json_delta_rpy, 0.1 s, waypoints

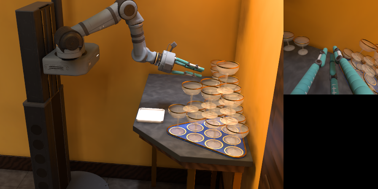R 675 81 188, 96 10 -27, 29 -47 83, 25. Base. Camera 672 -1604 801, -15 90 -40, 99 17 1

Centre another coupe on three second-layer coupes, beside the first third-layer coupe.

{"arm": {"position": {"x": 9.2, "y": 85.6, "z": -60.9}, "rotation": {"roll": -0.1, "pitch": 0.3, "yaw": 3.5}}}
